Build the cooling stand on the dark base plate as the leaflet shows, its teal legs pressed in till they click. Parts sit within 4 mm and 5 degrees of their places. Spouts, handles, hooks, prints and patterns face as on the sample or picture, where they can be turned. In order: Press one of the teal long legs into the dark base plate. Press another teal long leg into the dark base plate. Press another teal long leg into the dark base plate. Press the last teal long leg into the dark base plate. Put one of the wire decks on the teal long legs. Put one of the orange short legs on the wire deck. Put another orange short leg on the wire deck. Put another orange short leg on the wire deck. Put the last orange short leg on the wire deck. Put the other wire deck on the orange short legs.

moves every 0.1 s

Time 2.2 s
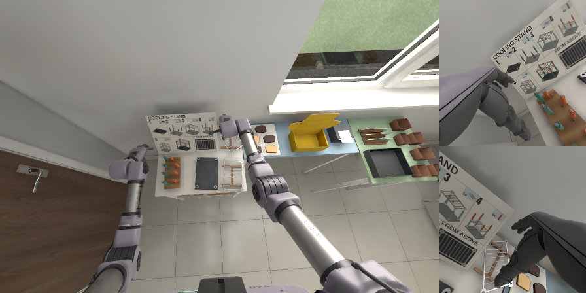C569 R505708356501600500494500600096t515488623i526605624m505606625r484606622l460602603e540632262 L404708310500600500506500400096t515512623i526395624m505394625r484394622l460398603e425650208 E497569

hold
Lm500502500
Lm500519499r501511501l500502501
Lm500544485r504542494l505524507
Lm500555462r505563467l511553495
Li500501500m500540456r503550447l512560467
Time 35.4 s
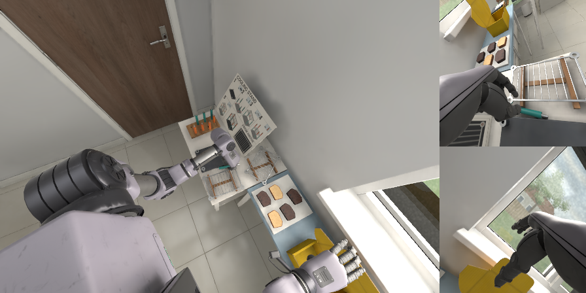C565 R585649228565574516566435537096t515488623i526605624m505606625r484606622l460602603e485649151 L511716322486599506427486567006t515469624i522438626m505456574r489460566l473462559e445652282 E555565

L501509492492517502500
L501510492492517502500
L502510493493517502500
L502511493494515502500
L501512495495512501500
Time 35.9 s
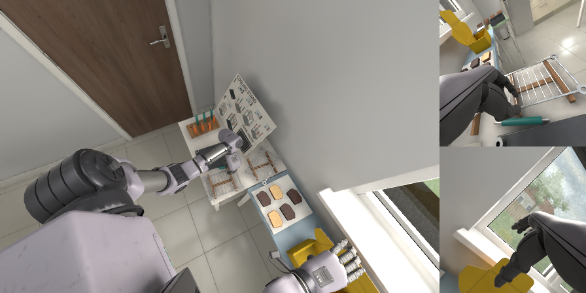C565 R585649228565574516566435537096t515488623i526605624m505606625r484606622l460602603e485649151 L512722318484599498451494587006t515469624i522438626m505456574r489460566l473462559e457650287 E555565

L500509496497507501500
L500504498
L500501499500501500500
hold
hold
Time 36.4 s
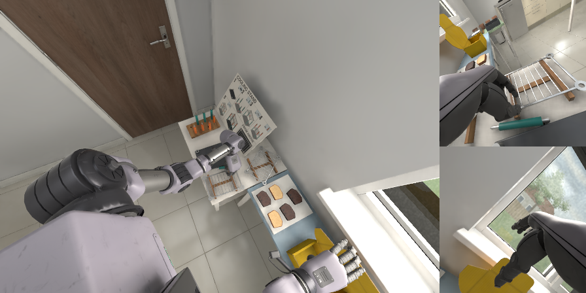C565 R585649228565574516566435537096t515488623i526605624m505606625r484606622l460602603e485649151 L511724317483598497455495589006t515469624i522438626m505456574r489460566l473462559e460649287 E555565

B504500500
B517501500
B532502500
B542503500
L503499503 B542503500
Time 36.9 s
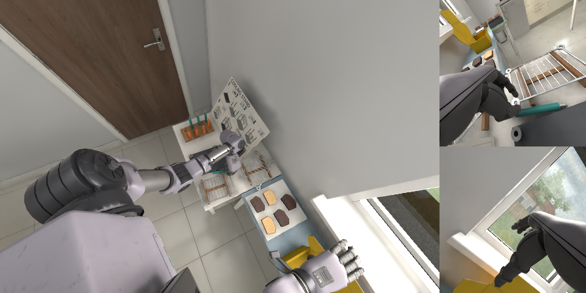C564 R590649233565574516566435538096t515488623i526605624m505606625r484606622l460602603e489649153 L517724321483599497455495589006t515469624i522438626m505456574r489460566l473462559e464649289 E555565

B532502500
B516501500
hold
hold
hold
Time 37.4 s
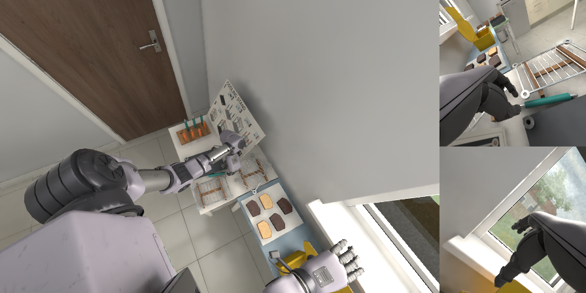C565 R582650225565575516566435537096t515488623i526605624m505606625r484606622l460602603e483650148 L509724314483598497455495589006t515469624i522438626m505456574r489460566l473462559e459650284 E555565

hold
hold
hold
hold
hold
L500501500
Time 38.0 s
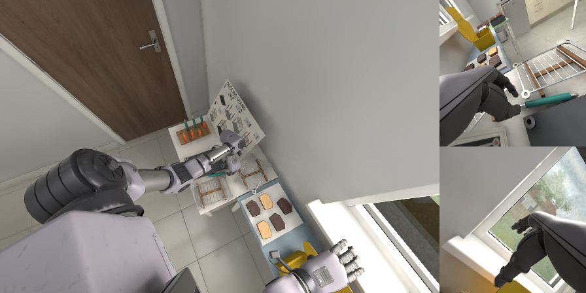C565 R583650225565574516566435537096t515488623i526605624m505606625r484606622l460602603e483650148 L509724314483598497455495589006t515469624i522438626m505456574r489460566l473462559e458650284 E555565

L500503500
L501505500
L501506500
L501506500
L500506500
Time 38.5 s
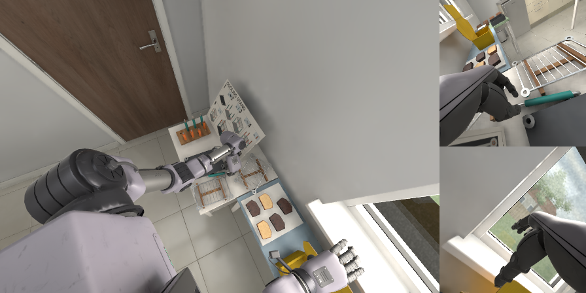C565 R583650225565574516566435537096t515488623i526605624m505606625r484606622l460602603e483650148 L510727314483598497455495589006t515469624i522438626m505456574r489460566l473462559e460649285 E555565

L500506500
L500505500
L501505500
L501506500
L500506500
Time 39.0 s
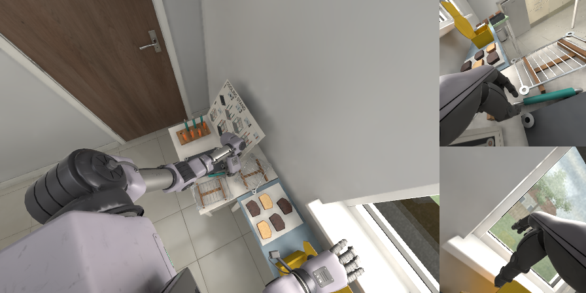C565 R583650225565574516566435537096t515488623i526605624m505606625r484606622l460602603e483650148 L510730314483598497455495589006t515469624i522438626m505456574r489460566l473462559e462649285 E555565

L500506500
L500505500
L500505500
L500505500
hold
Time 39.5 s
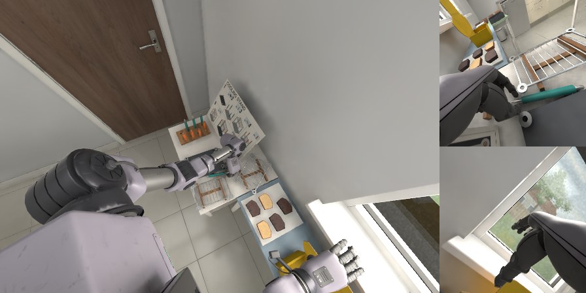C565 R583650225565574516566435537096t515488623i526605624m505606625r484606622l460602603e483650148 L510733314483598497455495589006t515469624i522438626m505456574r489460566l473462559e463648286 E555565

hold
hold
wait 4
L501500500
hold
hold
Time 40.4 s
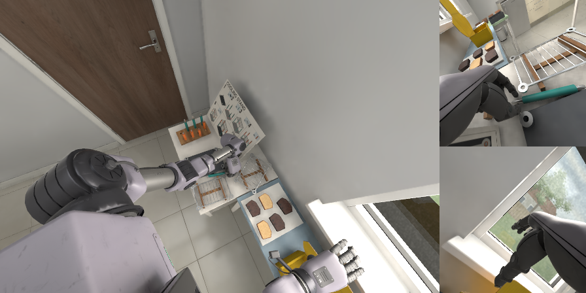C565 R583650225565574516566435537096t515488623i526605624m505606625r484606622l460602603e483650148 L510733314483598497455495589006t515469624i522438626m505456574r489460566l473462559e464648286 E555565

hold
L499500500i500501500
L499501500t500497500i499504500
Lt500496500i499505500
Li499505500
Lt500497500i499506500
Lt500497501i499506500
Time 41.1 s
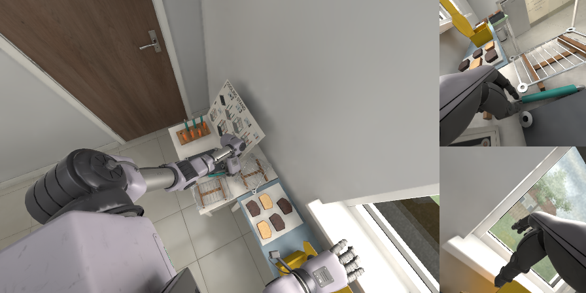C565 R583650225565574516566435537096t515488623i526605624m505606625r484606622l460602603e483650148 L510733314483598497455495589000t515465624i521444626m505456574r489460566l473462559e464648286 E555565

Lt500497500i499506499
Lt501498499
Lt501493497i499508496m500500498r500500498l500500499
L499500500t502488495i499512494m500500497r500500497l500500497
Lt501486496m500500497r500500497
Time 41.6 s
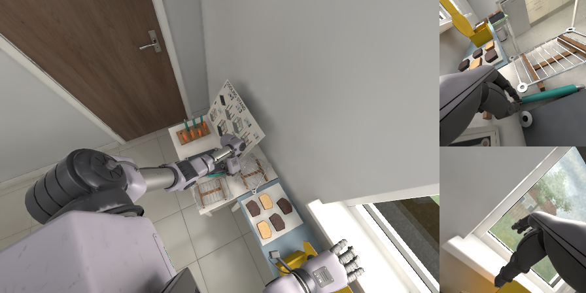C565 R583650225565574516566435537096t515488623i526605624m505606625r484606622l460602603e483650148 L510733314483598497455495589000t515464624i521447625m505456572r489460565l473462558e464648286 E555565

Lt502487496i499512495m500500497r500500497
Lt501491497i499509497l500500499
Lt501497499i500503499m500500501r500500501l500500501
Lt500501500i500500499
Lt500501500
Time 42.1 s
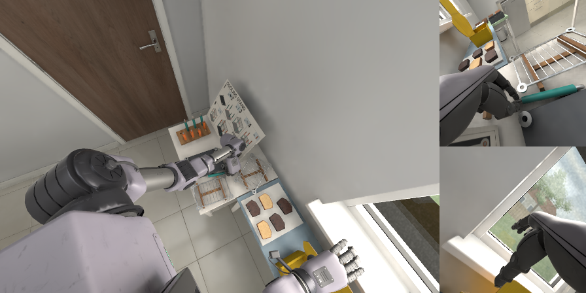C565 R583650225565574516566435537096t515488623i526605624m505606625r484606622l460602603e483650148 L510733314483598497455495589000t514465624i521446626m505456571r489460563l473462557e463648286 E555565

Lt500501500i500499500
Lt500501500
Lt500503500i500498500
hold
Lt501501500i501497500m500500501r500500501
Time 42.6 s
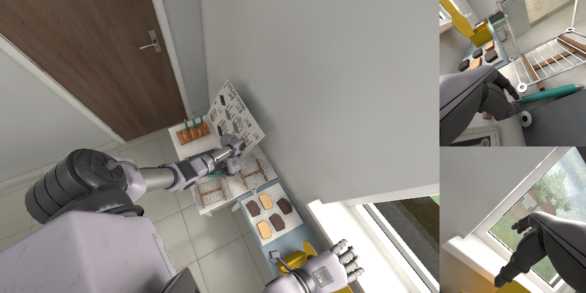C565 R583650225565574516566435537096t515488623i526605624m505606625r484606622l460602603e483650148 L510733314483598497455495589002t514468624i521444625m505456572r489460564l473462557e463648286 E555565

Li500496500m500500502l500500501
Lt501499500r500500502l500500502
L500501500
Lm500500501
L500501500
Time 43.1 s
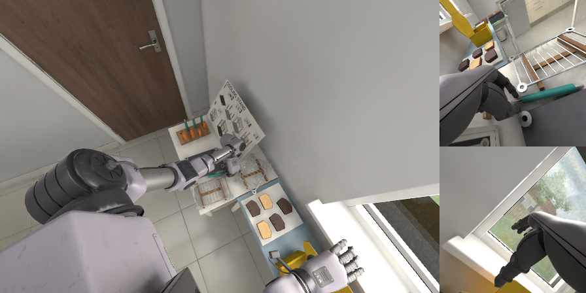C565 R583650225565574516566435537096t515488623i526605624m505606625r484606622l460602603e483650148 L510733314483598497455495589004t515467624i522440625m505456574r489460566l473462559e464648286 E555565

L500502500
Li500499501
hold
Lt500497499i500502499
Lt500500501i500499500
Lt500499500i500501500
Lt500497501i500502501
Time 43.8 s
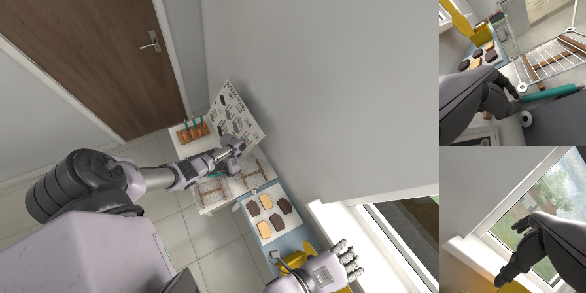C565 R583650225565574516566435537096t515488623i526605624m505606625r484606622l460602603e483650148 L510733314483598496455495589001t515465624i521441625m505456574r489460566l473462559e464648286 E555565

Lt500496500
Lt500495500i500504500
Lt500495500i500505500
Lt500498499i500503499
Lt501493497i500507497m500500499r500500499l500500499
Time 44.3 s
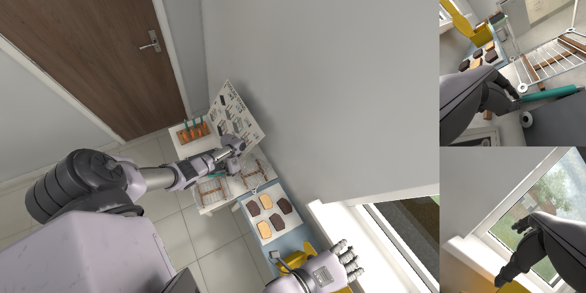C565 R583650225565574516566435537096t515488623i526605624m505606625r484606622l460602603e483650148 L510733314483598496455496589000t515462625i521443626m505456574r489460566l473462559e464648286 E555565

Lt501489495i499512494m500500497r500500497l500500497
Lt501488496i499513495
Lm500500497r500500497
Lt502489496m500500497r500500497l500500498
Lm500500497l500500498
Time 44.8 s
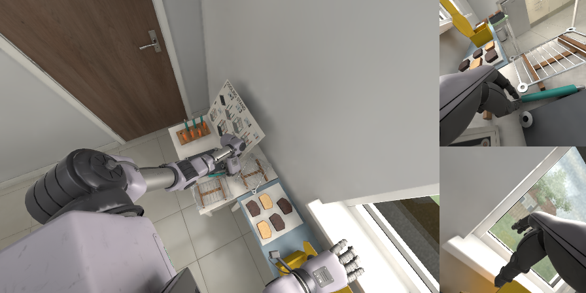C565 R583650225565574516566435537096t515488623i526605624m505606625r484606622l460602603e483650148 L510733314483599496455496589000t514461624i521444625m505456570r489460562l473462556e464648286 E555565

Lm500500497r500500497l500500498
Lm500500497l500499498
L499500501t503489496m500500497r500499497l500499498
L498497501
L499495501t502491497i499510496m500500497r500499498l500499498
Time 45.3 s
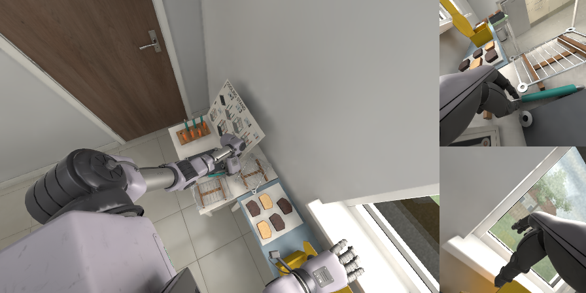C565 R583650225565574516566435537096t515488623i526605624m505606625r484606622l460602603e483650148 L510733314483598497455495589000t515461624i521444625m505456565r488459558l473461553e463648286 E555565

L499494501t502495499i500506498m500499498r500499499
L500493502t501496499i499505498m500499499
L500492502m500500501r500499501l500500501
L499490502m500500502
L499488501r500500502
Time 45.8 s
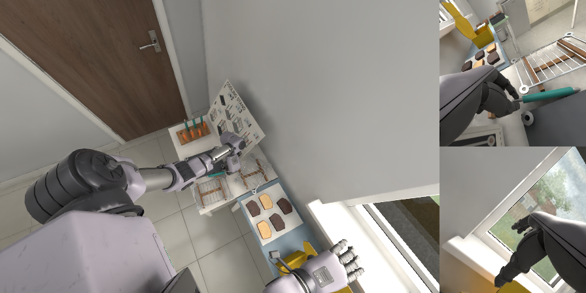C565 R583650225565574516566435537096t515488623i526605624m505606625r484606622l460602603e483650148 L509729315483599497455495589000t515462624i521444625m505456565r488458557l472461552e461649286 E555565

L499486501
L500485502
L500487502
L500490502
hold
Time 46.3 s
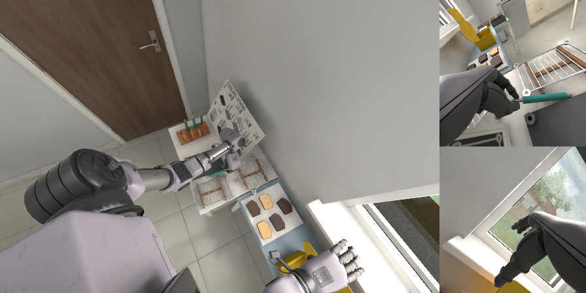C565 R583650225565574516566435537096t515488623i526605624m505606625r484606622l460602603e483650147 L509722316483599497455495589000t515462624i521444625m505455565r488458559l472461552e458650285 E555565

L500498501
hold
hold
L499499503500497500500
L498498507500494500500
L496497511500489500500
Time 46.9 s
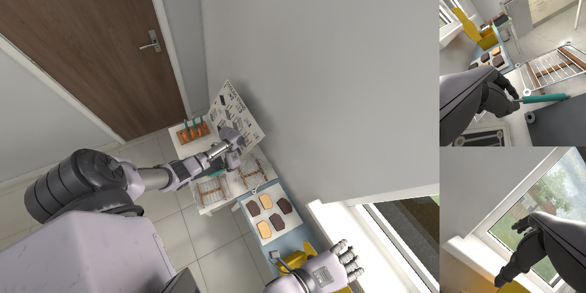C565 R583650225565574516566435537096t515488623i526605624m505606625r484606622l460602603e483650148 L509721317483598496451495587000t515462624i521444625m505455565r488458559l472461552e456650286 E555565

L495496514500485500500
L492497517500483500500
L490499517500482500500
L489499518500480500500t502494498
L488499517500480500500r500500499
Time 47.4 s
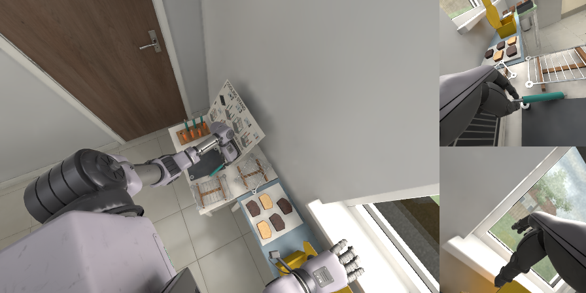C565 R583650225565575516566435537096t515488623i526605624m505606625r484606622l460602603e483650147 L505720325485598491426495567000t515462624i521444625m505455565r488458559l472461552e445649291 E555565

L487499517500480500500t501493498i499506498
L486499516500481499500m500500499
L485499515500481499500
L484500514500480500500t501493498i499507498r500500499
L484501514500481500500t501492498i499508497m500500499l500499499
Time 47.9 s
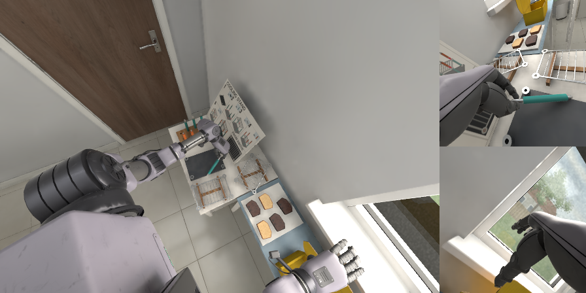C565 R583650225565575516566435537096t515488623i526605624m505606625r484606622l460602603e483650147 L497719334489598486407495536000t515462624i521444625m505455565r488458558l472461552e430647294 E555565

L484501514500481500500r500499499
L483501514500481500500m500500499r500499499
L482503512500482500500t502491497
L483504512501483500500
L483506512501484500500
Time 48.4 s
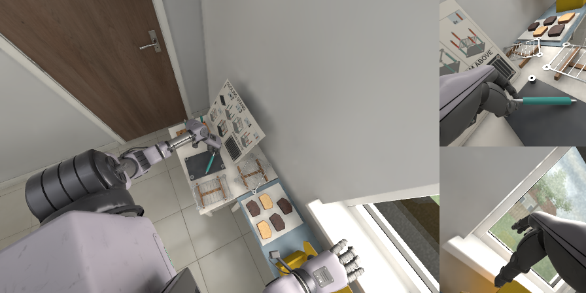C565 R583650225565575516566435537096t515488623i526605624m505606625r484606622l460602603e483650147 L488720341494598483400495503000t514461624i521444625m505455563r488457556l472460551e417644295 E555565

L484507511500486500500
L485509510500487500500
L488510509500490500500
L490510507501492500500
L493510505501494500500
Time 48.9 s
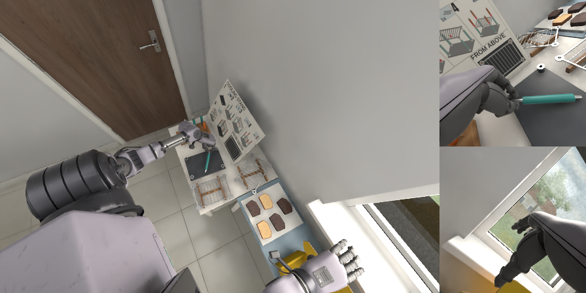C565 R583650225565574516566435537096t515488623i526605624m505606625r484606622l460602603e483650148 L481725346498598483402495481000t514461624i521444625m505455563r488457556l472460551e412642295 E555565

L495510503500496500500
L498508503t503492498i499508497m500500499l500500499
L500507502
L500506501t503494498i499506498
L500504501t503495498m500500501r500501501l500500501
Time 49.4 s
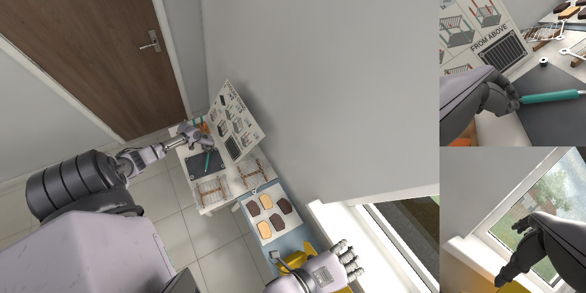C565 R583650225565574516566435537096t515488623i526605624m505606625r484606622l460602603e483650148 L480729347499598482403495478000t515461624i521444625m505455563r488457556l472460551e414643295 E555565

L500502501m500500502l500501502
Lm500500503r500501502
hold
hold
Lt501497499i500503499
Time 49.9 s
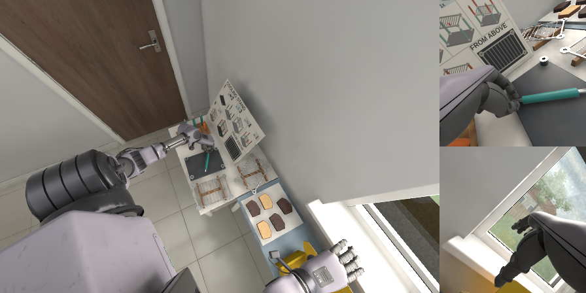C565 R583650225565574516566435537096t515488623i526605624m505606625r484606622l460602603e483650148 L480730347499598483403495478000t515462624i521444625m505455566r488458558l472461552e415643295 E555565

L500499500t500499500i500500501m500500499r500500499
Lt500501500i500499500
L500497500
L500488499499500500500t500501500i500499499
L500480498497500500500t500501500
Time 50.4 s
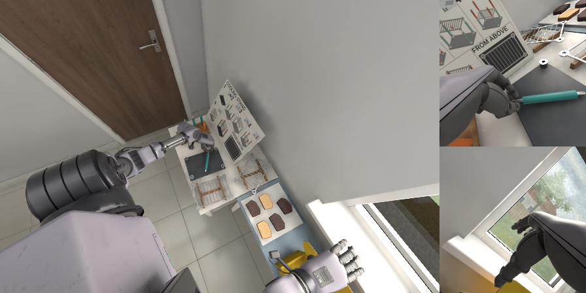C565 R583650225565574516566435537096t515488623i526605624m505606625r484606622l460602603e483650148 L480726347499598482403495478000t515464624i521443625m505455565r488458557l472461552e413642295 E555565

L499480495492501501500t500505500i500495500r500500501
L499487490487502501500t501509500i501492500m500501505r500501504l500501503
L500493489484502501500t500510500i501491500m500500506r500501505l500501504
L499498488483502501500m500500506r500501506l500501505
L499501488483502501500m500500505r500501505l500501504
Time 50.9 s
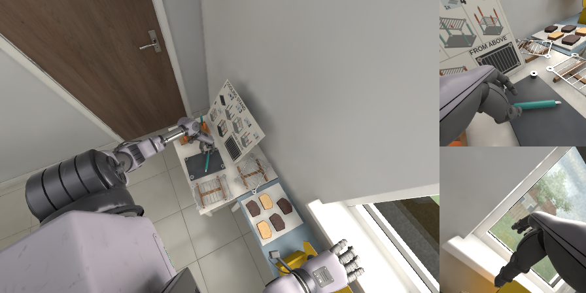C565 R583650225565574516566435537096t515488623i526605624m505606625r484606622l460602603e483650148 L479721341496591458402488483014t515474624i522433625m505456571r489459563l473462557e413640300 E555565

L499502487483502502500t500501500
L500502488483502502500
L500502489485502501500l500500501
L500502491488502501500m500500501
L499501493491502501500
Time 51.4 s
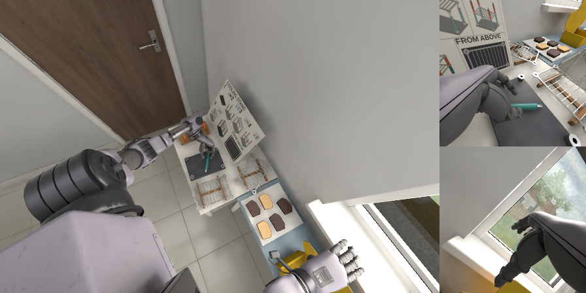C565 R583650225565574516566435537096t515488623i526605624m505606625r484606622l460602603e483650148 L479722334492576436402482491015t515475624i522432625m505456574r489460566l473462560e424641304 E555565

hold
L500500499
hold
hold
L500501500
L500503500
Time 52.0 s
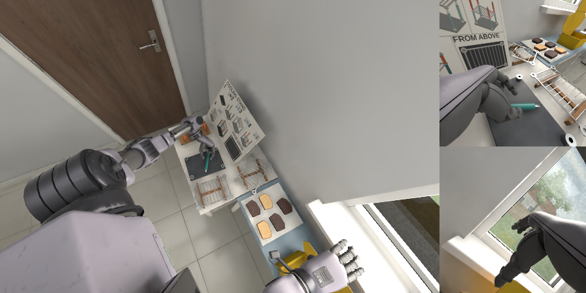C565 R583650225565574516566435537096t515488623i526605624m505606625r484606622l460602603e483650148 L479722333492575434402482492015t515475624i522432625m505456574r489460566l473462560e426641305 E555565

L500505500
L500506500
L500505501500500500500
L500505501
L500506500
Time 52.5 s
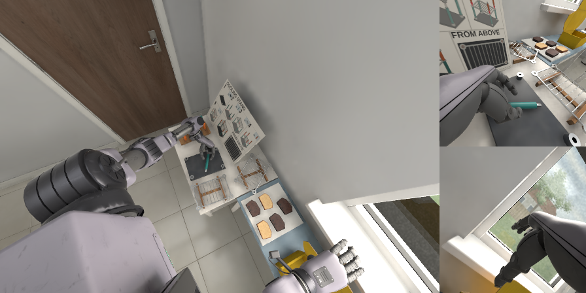C565 R583650225565574516566435537096t515488623i526605624m505606625r484606622l460602603e483650148 L479725334492574434402482492015t515475624i522432625m505456574r489460566l473462560e429641305 E555565

L500506500
L500506500
L500506500
L500506500
L500506500
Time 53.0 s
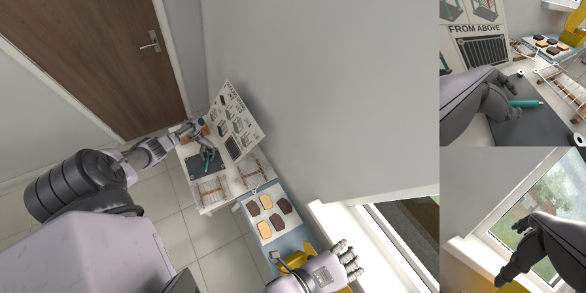C565 R583650225565574516566435537096t515488623i526605624m505606625r484606622l460602603e483650148 L479728333492574434402482492015t515475624i522432625m505456574r489460566l473462560e433641306 E555565

L500506500
L500506500
L500505500
L499504500
L500503499
